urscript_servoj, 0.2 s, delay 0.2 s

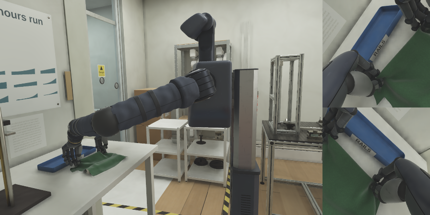R joints 70 14 -91 82 34 -73 81, 606 4 32, 0 0 -100, 100 -5 0, 0, tips 19 51 120, 22 60 127, 5 38 120, -12 50 119, -28 49 109. L joints 70 35 -85 73 73 -42 5, 658 151 29, 0 0 -100, -82 58 0, 0, tips 18 -43 123, 21 -56 127, 5 -41 122, -12 -45 120, -28 -49 109. Torso joints 786. Base. Camera 1 976 421, 26 -95 -14, -97 -26 -4
servoj([1.2273, 0.2452, -1.5884, 1.4364, 0.6020, -1.2793, 1.4160]) # right
rq_move(255) # right
set_thumb([0.019, 0.051, 0.120]) # right
set_index([0.022, 0.060, 0.127]) # right
set_middle([0.005, 0.038, 0.120]) # right
set_ring([-0.012, 0.050, 0.119]) # right
set_little([-0.028, 0.049, 0.109]) # right
servoj([1.2166, 0.6152, -1.4891, 1.2825, 1.2719, -0.7289, 0.0939]) # left
rq_move(255) # left
set_thumb([0.018, -0.043, 0.123]) # left
set_index([0.021, -0.056, 0.127]) # left
set_middle([0.005, -0.041, 0.122]) # left
set_ring([-0.012, -0.045, 0.120]) # left
set_little([-0.028, -0.049, 0.109]) # left
set_torso([0.786])
set_base([0.000, 0.000, 0.0000])

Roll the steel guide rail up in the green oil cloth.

servoj([1.2177, 0.2132, -1.5854, 1.3571, 0.6011, -1.2400, 1.3891]) # right
set_thumb([0.021, 0.078, 0.102]) # right
set_index([0.019, 0.030, 0.114]) # right
set_middle([0.005, 0.038, 0.119]) # right
servoj([1.2113, 0.5665, -1.4735, 1.1787, 1.3211, -0.7214, 0.0100]) # left
set_thumb([0.018, -0.059, 0.117]) # left
set_index([0.020, -0.038, 0.120]) # left
set_middle([0.005, -0.042, 0.123]) # left
set_base([0.000, 0.000, -0.0002])
